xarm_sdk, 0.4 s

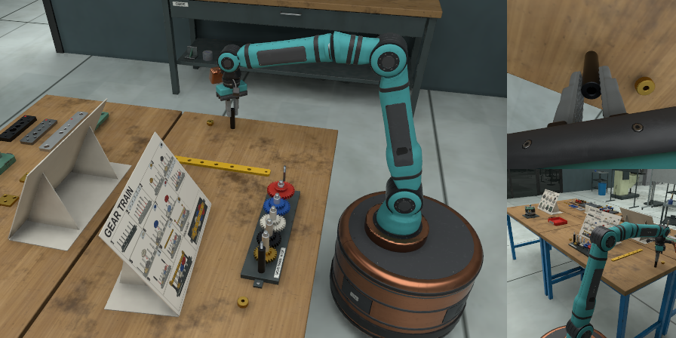R 765 -59 920, 0 1 -100, 81 58 0, 19. Base. Camera 450 1477 1818, 12 -79 -60, -99 -15 0
arm.set_servo_cartesian([765.5, -58.7, 920.5, 179.8, -0.2, 125.5])
arm.set_gripper_position(145)
base.move(0.0, 0.0, 0.0)

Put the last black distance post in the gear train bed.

arm.set_servo_cartesian([766.1, -57.3, 921.3, 179.7, -0.2, 125.5])
arm.set_gripper_position(64)
base.move(0.1, 0.1, 0.0)
